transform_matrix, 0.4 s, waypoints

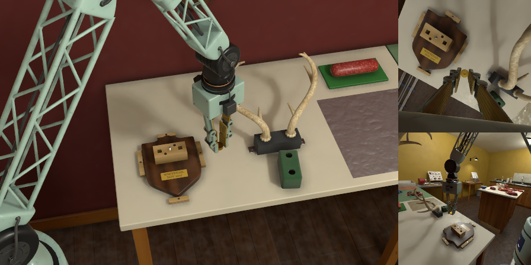R 662 180 107, 2 0 -100, 98 17 1, 24. Camera 188 -734 1312, 27 60 -75, 90 -43 -2
matrix: -0.174 0.985 0.015 0.662 0.985 0.174 -0.003 0.180 -0.006 0.014 -1.000 0.107; gripper: 0.024

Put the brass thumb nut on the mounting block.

matrix: -0.657 0.754 -0.003 0.611 0.754 0.657 0.002 0.212 0.003 -0.001 -1.000 0.115; gripper: 0.000
